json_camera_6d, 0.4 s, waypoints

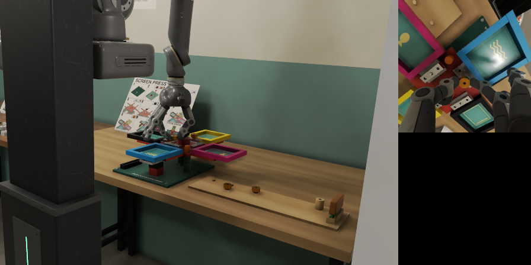R -90 5 1418, -5 97 22, -97 1 -25, 21, tips 0 -24 175, 30 101 174, 0 21 177, -30 99 175. Base. Camera 1267, 5 -97 -22
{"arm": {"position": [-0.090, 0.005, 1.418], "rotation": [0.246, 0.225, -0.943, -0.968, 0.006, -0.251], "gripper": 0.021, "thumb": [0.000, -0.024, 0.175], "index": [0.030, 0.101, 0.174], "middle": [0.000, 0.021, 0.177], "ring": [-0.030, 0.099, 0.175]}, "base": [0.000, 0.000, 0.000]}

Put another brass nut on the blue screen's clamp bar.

{"arm": {"position": [-0.090, 0.007, 1.418], "rotation": [0.244, 0.225, -0.943, -0.968, 0.006, -0.249], "gripper": 0.006, "thumb": [0.000, -0.013, 0.172], "index": [0.030, 0.100, 0.174], "middle": [0.000, 0.005, 0.171], "ring": [-0.030, 0.098, 0.175]}, "base": [0.000, 0.000, 0.000]}
